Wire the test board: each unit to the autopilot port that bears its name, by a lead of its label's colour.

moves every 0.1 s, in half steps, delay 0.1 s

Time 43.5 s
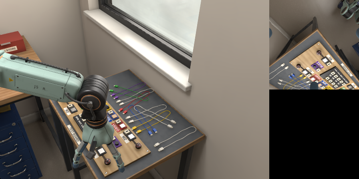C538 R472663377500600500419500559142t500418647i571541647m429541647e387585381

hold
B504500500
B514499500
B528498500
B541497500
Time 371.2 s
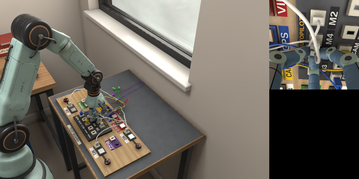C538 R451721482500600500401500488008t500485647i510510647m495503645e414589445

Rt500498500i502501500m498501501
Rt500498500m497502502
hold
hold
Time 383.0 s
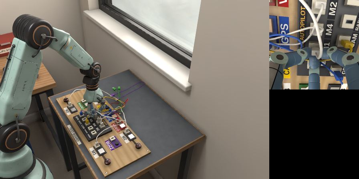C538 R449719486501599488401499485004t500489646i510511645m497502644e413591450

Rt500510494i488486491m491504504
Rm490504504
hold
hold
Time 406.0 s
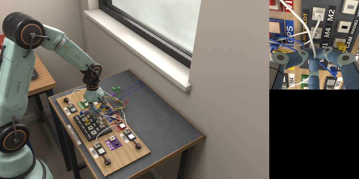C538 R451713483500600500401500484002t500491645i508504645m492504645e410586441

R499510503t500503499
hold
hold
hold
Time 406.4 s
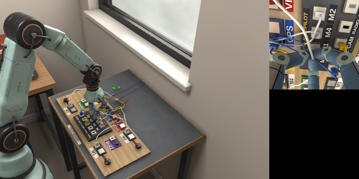C538 R451714483500600500401500484000t500492645i507502645m492503644e410587442

R496504501
R495504504
R494504507
R495504508
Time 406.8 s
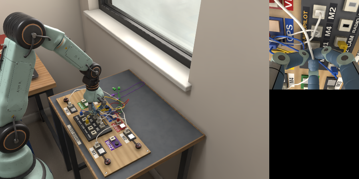C538 R450714484500600500401500484000t500492645i507503645m492503644e410587442

hold
hold
hold
R498502501t500502499i495499498
Rt500499500i499501499m501501500
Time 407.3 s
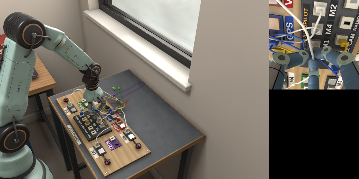C538 R450714485500600500401500484000t500492645i507503645m492503644e410587442

R500500500t500495501i503503501m497503502
Rt500494502i505504502m496504503
R499504498i505504502m495504502
R497506499i504504502m497502501
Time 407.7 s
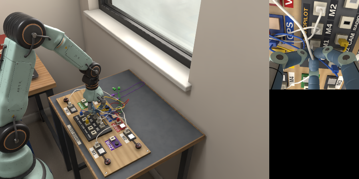C538 R450713485500600500401500484006t500488646i509504645m490505646e410587442

R500506500i501502501m499500500
hold
R500502500i499499500
hold
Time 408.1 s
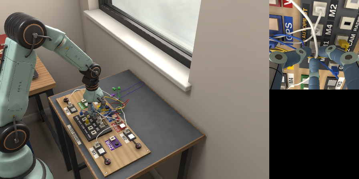C538 R449715485500600500401500484012t500486647i512507647m488507647e410587443

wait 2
R502498499t500505500i495497500m504498500
R503494497
R502494495t500506500i495497500m505498500
Rt500506500i494497500m505497500
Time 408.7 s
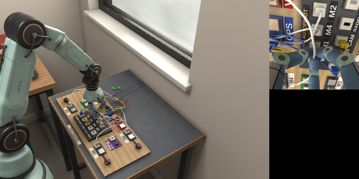C538 R450714484500600500401500484004t500490647i508505647m491505647e410587442

R501502497t500506500i494497499m505497500
R502504499t500507499i493496499m505497500
R500506500t500503498i497498498m507496499
Rt500507497i493495496m506497497
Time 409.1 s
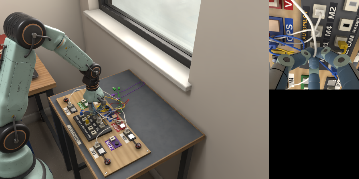C538 R450714484500600500401500484000t500492649i507505649m493504649e410587442

R499508503t500511495i488493493m510494494
R497508503t500513494i485492492m512494492
R496508506
R498510505
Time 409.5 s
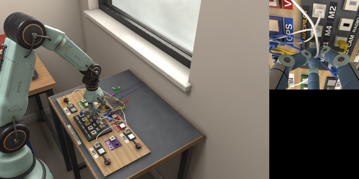C538 R450714484500600500401500484000t500494648i507503648m493503648e410587442

hold
R499510503
hold
hold
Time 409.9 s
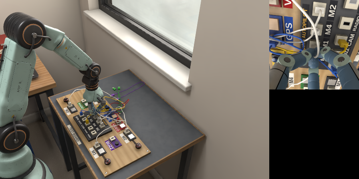C538 R449714485500600500401500484000t500494648i507503648m493503648e410587442

Rt500512494i484492491m514493492
R501514502t500517490i478488485m520490486
R499518503t500520488i475487482m523488483
R499518503i474487482
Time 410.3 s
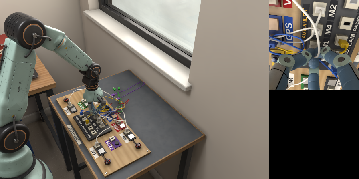C538 R449714485500600500401500484000t500494648i507503648m494503648e410587442

R501518502
hold
R501518504
R501516502
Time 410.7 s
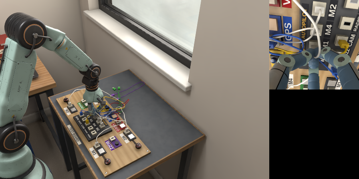C538 R449715485500600500401500484000t500495648i507503648m493503648e411587443

R501516502
hold
R503516501
hold
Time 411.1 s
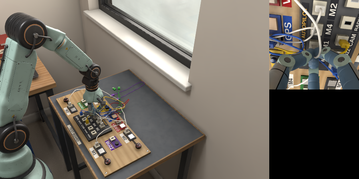C538 R449715485500600500401500484000t500495648i507503648m493503647e411587443

R503518501
hold
R501518502
R500516500
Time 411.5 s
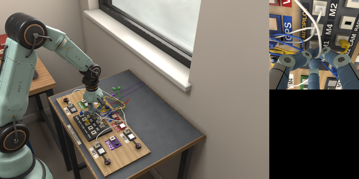C538 R449715485500600500401500484000t500495648i507503648m493503647e411588443

hold
R501518497
R503518497
R502518499
hold
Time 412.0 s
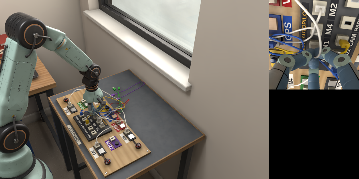C538 R449716485500600500401500484000t500495648i506503648m493503647e411587443

hold
R502512499i476486483
R502506499t500511492i483491488m516492489
R502502499t500497497i498499496m502500496
R502498499t500488499i508505498m492506499
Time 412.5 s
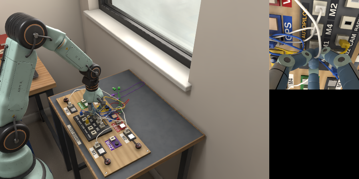C538 R449715485500600500401500484000t500494647i507503648m493503647e411587443

R500494500t500487500i510506499m490507500
R500490500t500489501i510506500m489506501
R500484500t500496501i505503501m495503501
R500474500i501501501m499501500
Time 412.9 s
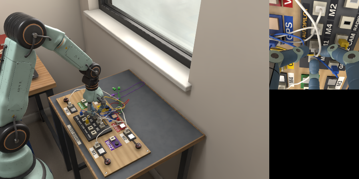C538 R449714485500600500401500484022t500481647i516509646m484509646e410587442

R499462503t500501500
R496454508m501499500
R502452527500504500500
R510452550500506500500
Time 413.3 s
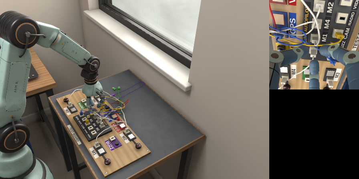C538 R449704488500600500401500485022t500481647i516510647m484509646e406584438

R529462572500508500500
R546478589500510500500
R554494597501510502500
R555506601501510502500
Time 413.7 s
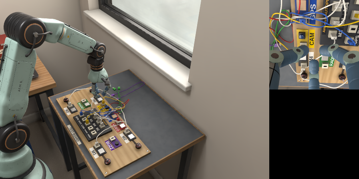C538 R456698503500600500400500491021t500481647i516510647m484509646e409587444

R553514600500512500500
R552522598501512497500
R547528585502510499500
R541530570502508499500
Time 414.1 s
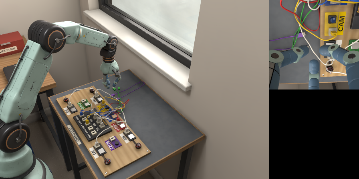C538 R469702527499600499400499501021t500481647i516510647m484509646e422604463

R532524546
R522518524502502499500
R510508509502502499500
hold
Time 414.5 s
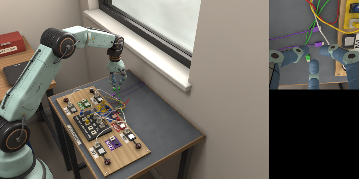C538 R474706534499600499400499503021t500481647i516510647m484509646e426612469

R500500500
hold
R501500497
R504498488
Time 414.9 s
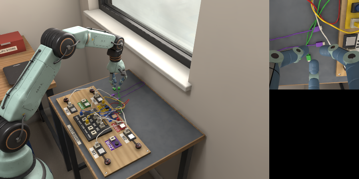C538 R474706534500600500400500503021t500481647i516510647m484509646e426612469

R507494474
R515492449
R522490428
R526492415
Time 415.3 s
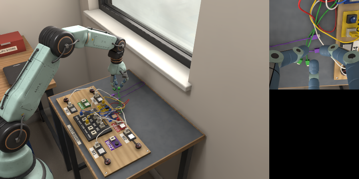C538 R476705526500600500400500503021t500481647i516510647m484509646e426609465

R528494415
R524498422
R520502433
R516502451
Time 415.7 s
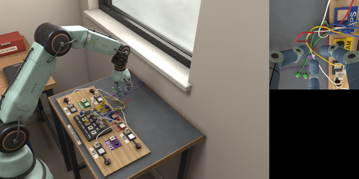C538 R482704508500600500400500503021t500481647i516510647m484509646e426601456

R510502470
R504502488
hold
hold
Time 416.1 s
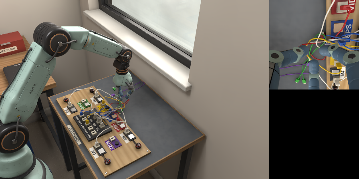C538 R484704502500600500400500503021t500481647i516510647m484509646e427600453

R499482503
R499466503500504500500
R498464505500522500500
R495470510500540500500
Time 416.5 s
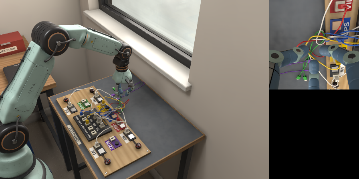C538 R484699503500600500400500507021t500481647i516510647m484509646e425598452

R494476513500552500500
R493480515500558500500
R492482518500558500500
R491486521500558500500
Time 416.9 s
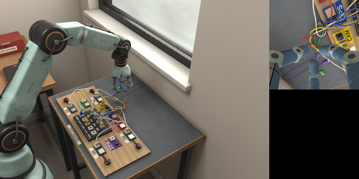C538 R482694506500600500411500545021t500481647i516510647m484509646e424597452

R489492521500560500500
R489494521500560500500
R489496523500558500500
R489498523500558500500
